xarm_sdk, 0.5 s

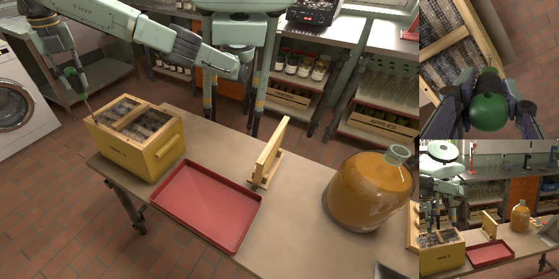R 561 -466 369, 0 1 -100, 59 -81 -1, 31. Base. Camera 1078 -5 686, -70 -9 -71, -12 99 -1
arm.set_servo_cartesian([560.7, -466.1, 369.0, -179.4, -0.6, 36.2])
arm.set_gripper_position(217)
base.move(0.0, 0.0, 0.0)

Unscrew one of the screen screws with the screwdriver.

arm.set_servo_cartesian([560.6, -467.9, 368.7, -179.6, -0.5, -28.2])
arm.set_gripper_position(105)
base.move(0.0, 0.1, 0.0)
